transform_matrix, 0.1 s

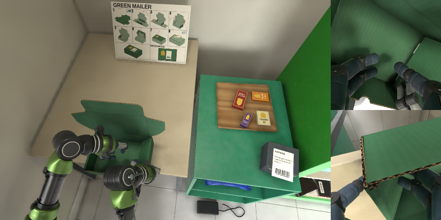R 572 -117 43, 42 17 -89, 4 98 21, 38, tips 0 -27 145, 12 31 146, -12 25 146. L 601 -5 92, 10 -12 -99, 40 -91 15, 24, tips 0 21 146, 12 -19 147, -12 -20 147. Base. Camera 391 -256 859, 49 9 -87, 12 -99 -4
right matrix: -0.908 0.044 0.417 0.572 0.126 0.978 0.169 -0.117 -0.400 0.206 -0.893 0.043; gripper: 0.038; thumb: 0.000 -0.027 0.145; index: 0.012 0.031 0.146; middle: -0.012 0.025 0.146
left matrix: 0.911 0.400 0.099 0.601 0.409 -0.905 -0.115 -0.005 0.044 0.146 -0.988 0.092; gripper: 0.024; thumb: 0.000 0.021 0.146; index: 0.012 -0.019 0.147; middle: -0.012 -0.020 0.147
base: 0.000 0.000 0.000

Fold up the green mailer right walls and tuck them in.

right matrix: -0.934 -0.002 0.358 0.579 0.030 0.996 0.084 -0.118 -0.357 0.089 -0.930 0.031; gripper: 0.030; thumb: 0.000 -0.023 0.144; index: 0.012 0.027 0.146; middle: -0.012 0.019 0.145
left matrix: 0.956 0.242 0.167 0.607 0.277 -0.931 -0.236 -0.017 0.098 0.272 -0.957 0.098; gripper: 0.000; thumb: 0.000 0.011 0.142; index: 0.012 -0.011 0.144; middle: -0.012 -0.011 0.144
